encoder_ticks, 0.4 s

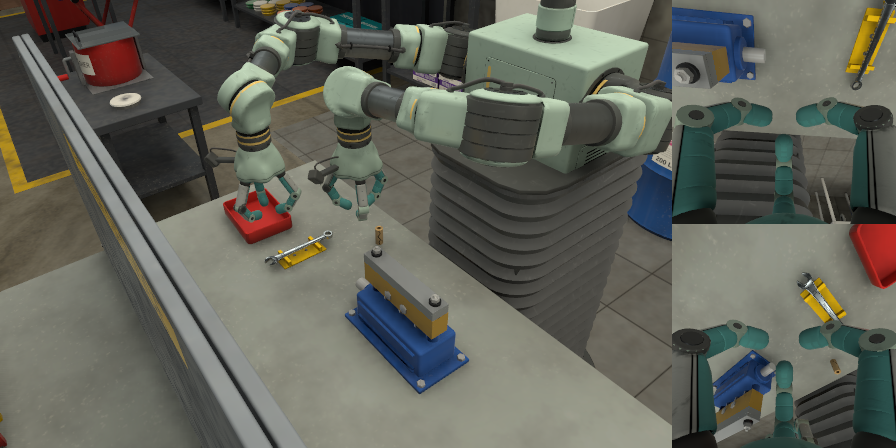R joints 105 28 -103 79 -109 105 -1, 578 -172 183, 0 0 -100, -96 -28 0, 33, tips 0 -24 132, 21 12 132, -21 12 132. L joints 107 4 -99 94 -103 99 2, 437 -64 184, 0 0 -100, 57 -82 0, 26, tips 0 21 132, 18 -10 133, -18 -10 132. Torso joints 325. Base. Camera 893 621 777, -40 -69 -60, -83 55 -7
3240,2366,881,2941,804,3245,2037,33,0,-24,132,21,12,132,-21,12,132,3268,2092,927,3116,870,3169,2074,26,0,21,132,18,-10,133,-18,-10,132,325,0,0,2048

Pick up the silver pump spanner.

3197,2384,824,2934,829,3140,1440,33,0,-24,132,22,12,132,-21,12,132,3162,1953,939,2993,779,3176,2769,26,0,21,132,19,-10,132,-18,-10,132,325,0,0,2048
